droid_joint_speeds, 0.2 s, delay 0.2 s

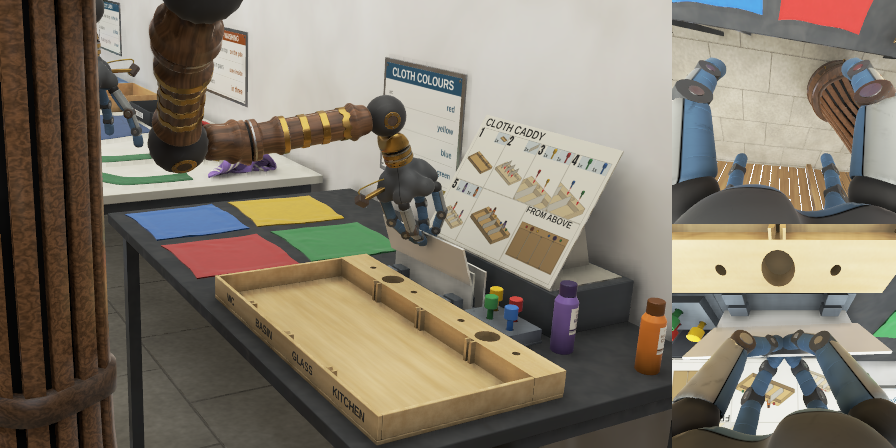R joints -56 47 87 100 -44 -77 -56, 736 -274 955, 34 -18 -92, 91 32 27, 5, tips 0 -13 177, 12 -2 176, 0 12 176, -12 1 176. L joints 89 69 -92 131 73 -102 156, 465 426 1109, 0 0 -100, 42 -91 0, 195, tips 0 110 179, 110 0 179, 0 -110 179, -110 0 179. Torso joints 504. Base. Camera -902 -1104 1521, 81 52 -29, 55 -84 3

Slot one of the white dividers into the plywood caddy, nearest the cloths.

[0.00, 0.01, -0.02, 0.02, -0.01, -0.03, -0.01, 1.00, 0.000, 0.000, 0.000, 0.000, 0.000, 0.000, 0.000, 0.000, 0.000, 0.000, 0.000, 0.000, 0.00, 0.00, 0.00, 0.00, 0.00, 0.00, 0.00, 0.00, 0.000, 0.000, 0.000, 0.000, 0.000, 0.000, 0.000, 0.000, 0.000, 0.000, 0.000, 0.000, 0.000, 0.000, 0.000, 0.00]
